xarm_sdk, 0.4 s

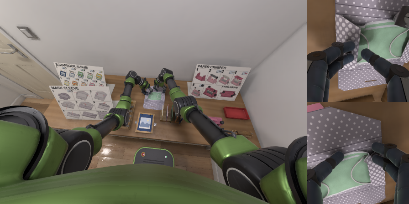R 689 1 23, -2 -16 -99, -15 -98 16, 46, tips 0 -32 146, 12 31 147, -12 31 146. L 639 110 39, 0 -25 -97, -2 -97 25, 10, tips 0 14 145, 12 -13 147, -12 -13 147. Base. Head 6 60. Camera 101 7 826, 49 5 -87, 10 -99 0
right.set_servo_cartesian([689.0, 0.7, 23.3, 170.9, -0.1, -8.5])
right.set_gripper_position(310)
right.move_thumb(0.0, -32.2, 145.7)
right.move_index(11.5, 30.5, 146.6)
right.move_middle(-11.5, 31.1, 146.3)
left.set_servo_cartesian([639.2, 109.6, 38.9, 165.6, -0.1, -0.9])
left.set_gripper_position(65)
left.move_thumb(0.0, 13.7, 145.2)
left.move_index(11.5, -12.9, 146.7)
left.move_middle(-11.5, -13.3, 147.1)
base.move(0.0, 0.0, 0.0)
head.move(5.9, 60.0)

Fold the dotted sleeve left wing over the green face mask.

right.set_servo_cartesian([688.5, 0.7, 20.7, 170.6, -0.2, -8.6])
right.set_gripper_position(330)
right.move_thumb(0.0, -35.7, 146.1)
right.move_index(11.5, 30.8, 146.7)
right.move_middle(-11.5, 30.2, 147.3)
left.set_servo_cartesian([639.7, 123.1, 32.0, 172.2, -0.2, -1.2])
left.set_gripper_position(63)
left.move_thumb(0.0, 13.9, 145.3)
left.move_index(11.5, -13.4, 147.0)
left.move_middle(-11.5, -13.5, 146.2)
base.move(0.1, -0.1, 0.0)
